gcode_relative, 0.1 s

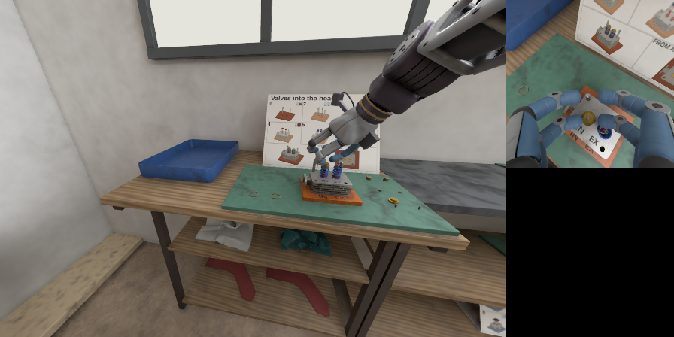R 770 101 109, 49 37 -79, 60 -80 0, 21, tips 19 -18 131, 18 18 130, -18 18 130, -18 -18 130. Base. Camera 314 207 261, 90 17 -40, 18 -98 0

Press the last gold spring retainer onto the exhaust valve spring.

G91 G1 X-2.0 Y-14.2 Z1.2 A0.0 B0.0 C-2.5 S20.7
